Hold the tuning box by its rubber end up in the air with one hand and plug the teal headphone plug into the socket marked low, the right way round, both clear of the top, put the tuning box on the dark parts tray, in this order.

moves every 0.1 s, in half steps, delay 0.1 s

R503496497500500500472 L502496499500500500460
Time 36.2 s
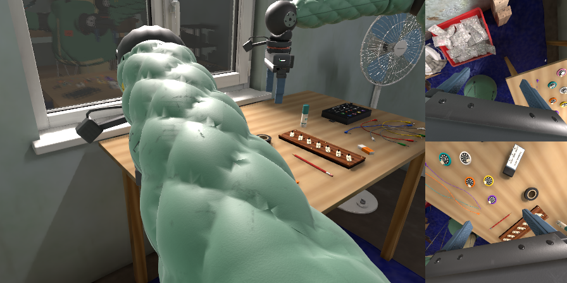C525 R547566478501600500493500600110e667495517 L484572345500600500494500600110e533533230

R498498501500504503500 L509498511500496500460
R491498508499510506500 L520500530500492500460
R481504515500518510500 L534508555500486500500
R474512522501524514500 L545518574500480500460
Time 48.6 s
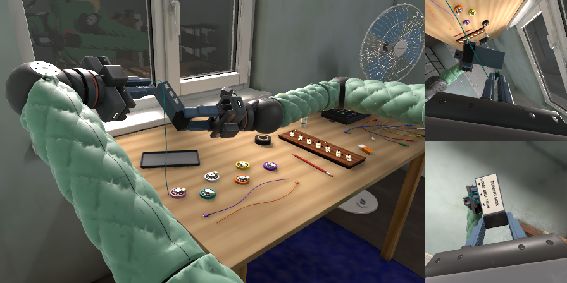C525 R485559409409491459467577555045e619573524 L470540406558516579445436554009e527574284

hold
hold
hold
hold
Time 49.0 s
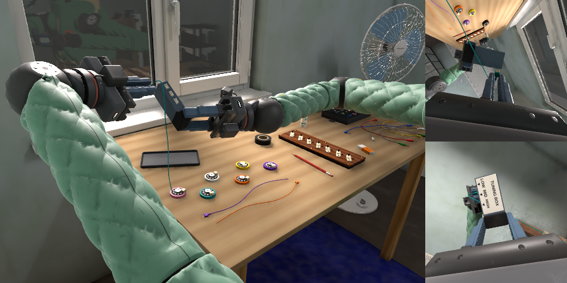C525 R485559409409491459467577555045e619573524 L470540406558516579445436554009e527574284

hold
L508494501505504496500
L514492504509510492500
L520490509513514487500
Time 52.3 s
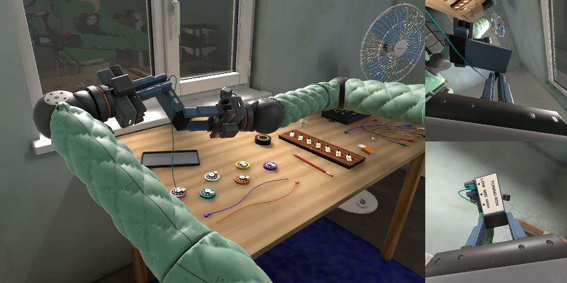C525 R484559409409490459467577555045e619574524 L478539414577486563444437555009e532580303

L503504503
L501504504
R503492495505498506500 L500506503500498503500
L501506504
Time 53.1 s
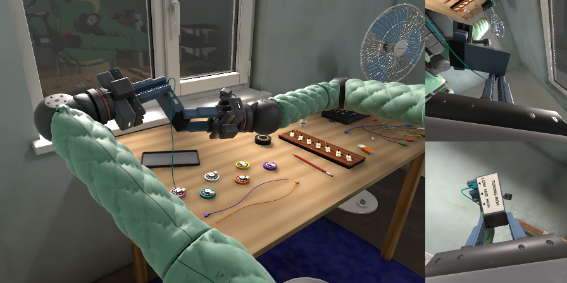C525 R484559409409490459467576555046e620574524 L477541415577486562445437554009e532580305

L501502502
R504488492
hold
R505490493504498505500 L504498499
R505490493503498503500 L506494495500498500500
R503490495501500502500 L508492494
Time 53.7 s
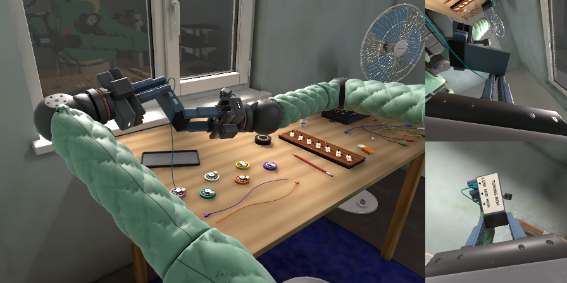C525 R485559409409490459467576555046e619574524 L477541415577486563444437554009e532581304

R502494496500500500500 L505492493500500500500
R500496497499500498500
hold
hold
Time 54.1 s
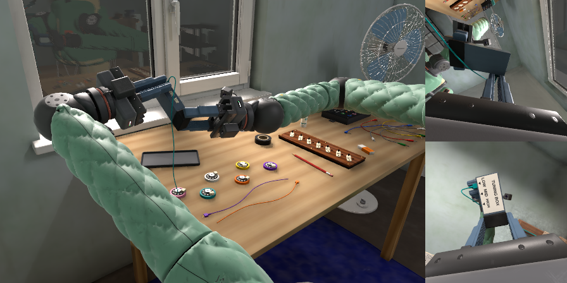C525 R485559409409490459467577555046e619574524 L478540414576486563444437554009e532581304

L505496496500500500521
hold
hold
hold
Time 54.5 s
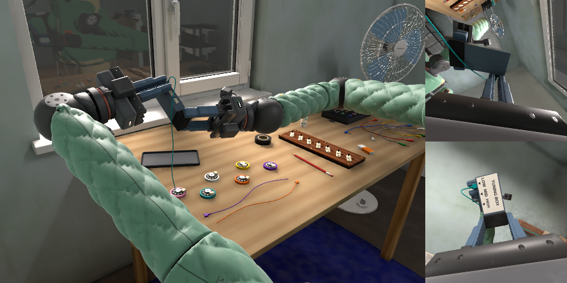C525 R485559409409491459467577555045e619574524 L478540414576486563444437554021e532581303

hold
hold
L501496494
L485496481
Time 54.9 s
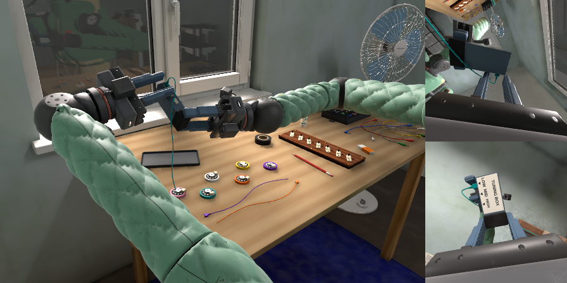C525 R485559409409491459467577555045e619574524 L478540414576486563444437554030e532581303

L465498464
L443504443
R502496499 L432508429
R501498507506500495500 L447506414495500504500e488446492
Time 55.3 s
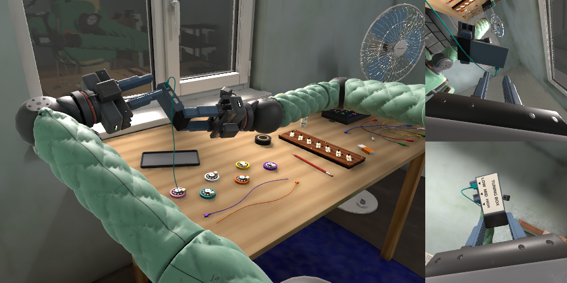C525 R485559409409491459467577555045e619574524 L469541406576486563444437554030e530574303

R500500518512498490500 L472504404489498509500e487476449
R497502528520496483500 L505498395485496513500e488514409
R496506537525494480500 L534496400483494514500e491536388
R496508542525494480500 L552494408481494515500
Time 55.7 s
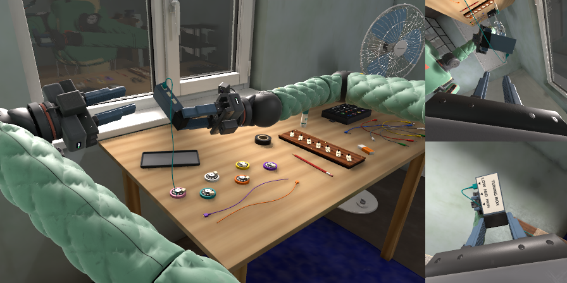C525 R484560413410503457473574562045e623563526 L465542386576496565447439558030e528578282

R496512545525494480500 L557496412480494514500
R496518545525494477500 L555496419480496514500
R495520548525494477500 L550496422482496512500
R497524549527494476500 L543494433486496511500
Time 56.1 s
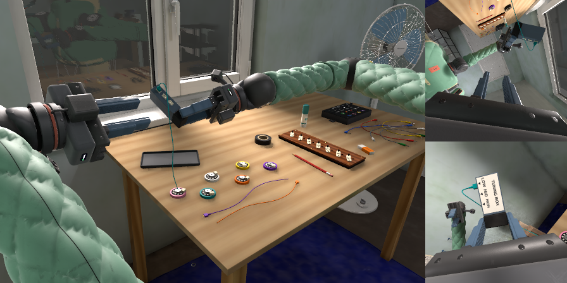C525 R482564423414525455481565573045e627555527 L476542369572513568450442564030e530583259

R497526549528494477500 L535494448489498509500e505496447
R498528548528492477500 L521494469494500505500
R496534552527492476500
R496536555527494476500
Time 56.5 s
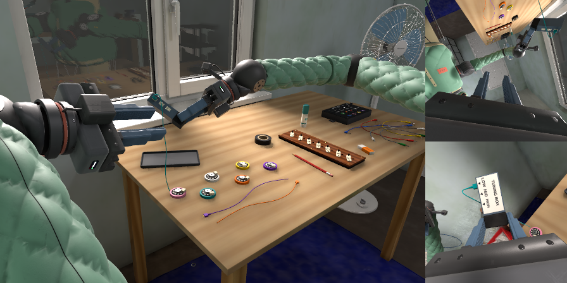C525 R481570434422547458486553584045e628554528 L482541360570521568452444567030e531583249

R496538555528494477500
R497540557528494477500
R497542559528494477500 L505496496500500500500
R498546564527494476500
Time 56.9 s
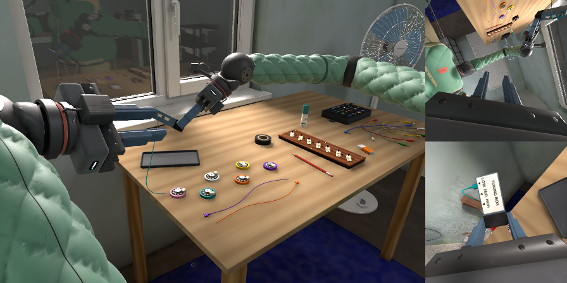C525 R480579446434567465490537592045e625555527 L481542360570521568452444567030e531583249

R498550564527494476500
R496556568529494476500
R494560572529494476500e461514491
R495562576528494477500
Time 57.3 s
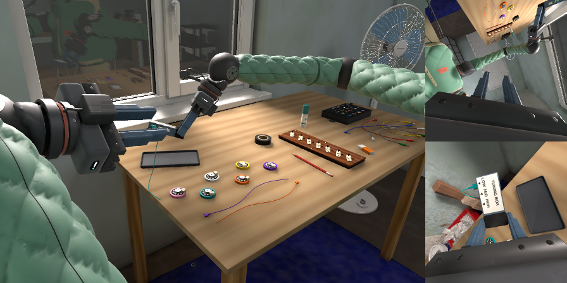C525 R479591459448582477490521597045e621557526 L482542360570521568452444567030e531583249

R495564579526494478500
R495566576523496481500
R494560572520498483500
R496546555515498490500
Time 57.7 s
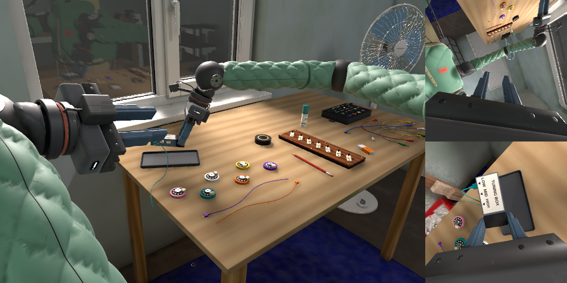C525 R477605476462592490488506599045e617560525 L482542360570521568452444567030e531583249

R499532540509498495500
R501516523
R501502507502500499500
R502498499
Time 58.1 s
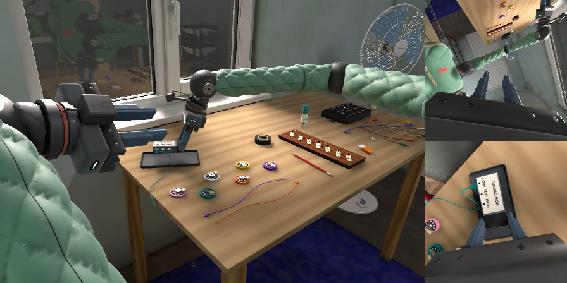C525 R476612483466594494487501599045e616561524 L482542360570521568452444567030e531583249

L502498499
hold
R502494499
R503498497
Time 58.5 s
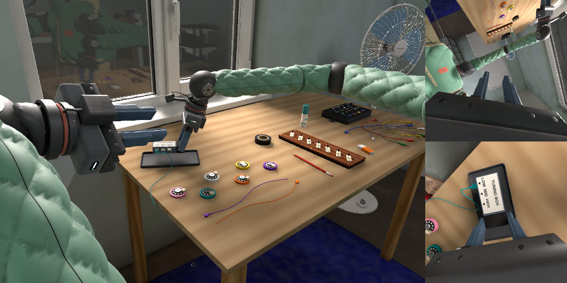C525 R476612483467594495487501599045e616561524 L482542360570521568452444567030e531583249

R505504496502498499500
R505512496
R503518495502498499500
R503520497
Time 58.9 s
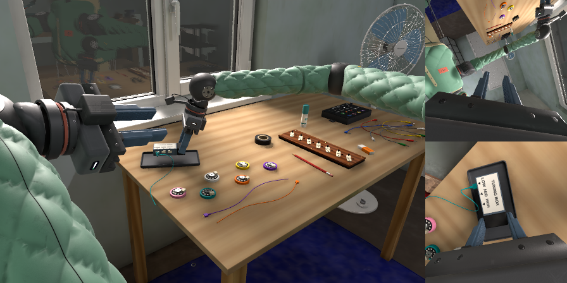C525 R477615482468594495486500599045e616561524 L482542360570521568452444567030e531583249

R503518497
R503514500
R502508499
R502502499500500500500
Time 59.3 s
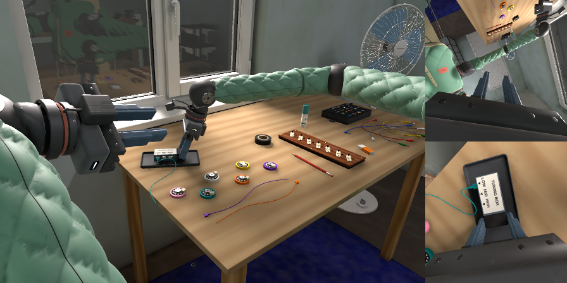C525 R477619483468595495486500599045e616562524 L482542360570521568452444567030e531583249

hold
R502496499
hold
R502496499500500500519
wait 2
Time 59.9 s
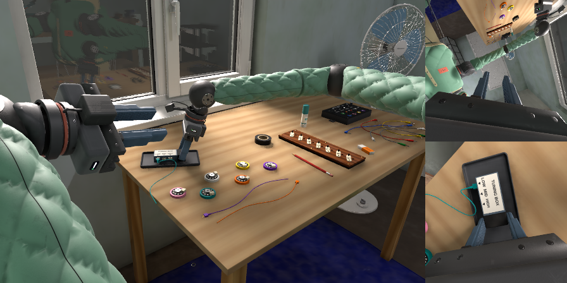C525 R477619482468595495486500599045e615562524 L482542360570521568452444567030e531583249

hold
hold
R502480499
R502458499
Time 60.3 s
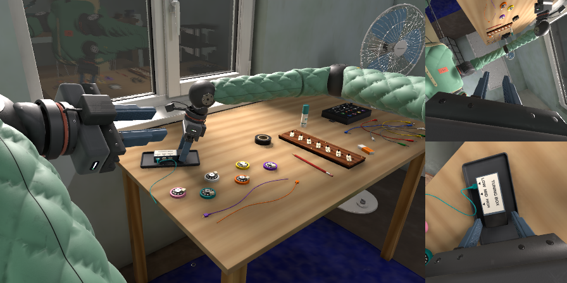C525 R477618482468595495486500599064e615562524 L481542360570521568452444567030e531583249

R502430499
R503410497500500500521
R503402497e481488495
R502398499e481488495
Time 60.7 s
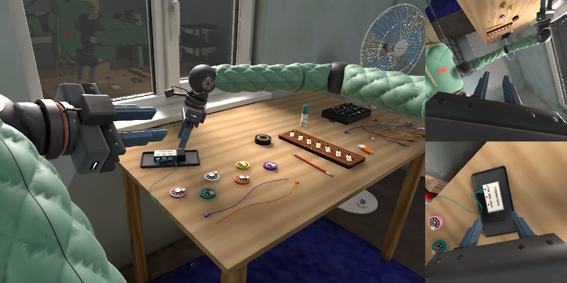C525 R477602482468595495486500599064e615559524 L482542360570521568452444567030e531583249

R502416499e481490495
R502438499e479500494
R502464499
hold
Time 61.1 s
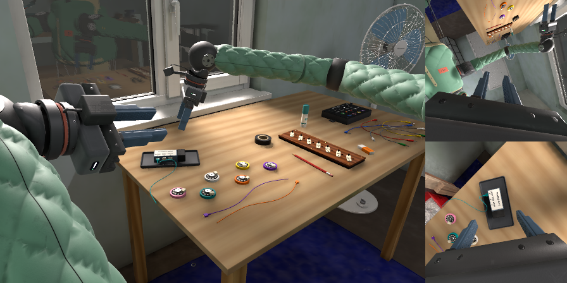C525 R477589483468595495486501599085e614557524 L481542360570521568452444567030e531583249

hold
hold
hold
hold
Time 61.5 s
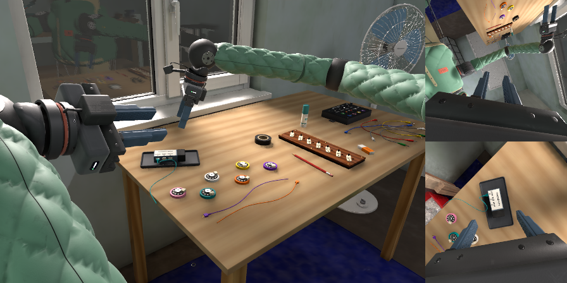C525 R477589483468595495486500599085e614557524 L482542360570521568452444567030e531583249

hold
hold
hold
hold
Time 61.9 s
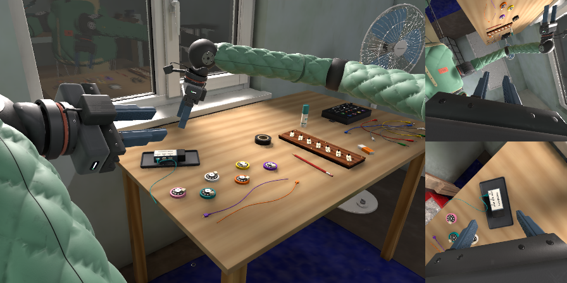C525 R477589483468595495485500599085e614557524 L482542360570521568452444567030e531583249

done
